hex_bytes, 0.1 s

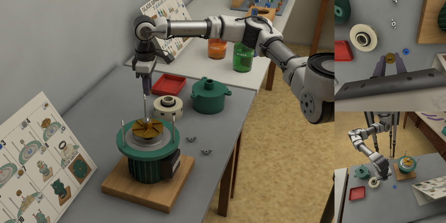R -75 679 1111, 1 100 0, -18 0 -98, 25. Base. Camera 845, -1 57 82, 100 1 0

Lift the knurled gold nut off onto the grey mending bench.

7FF8029237FE80C89BFEF800800800
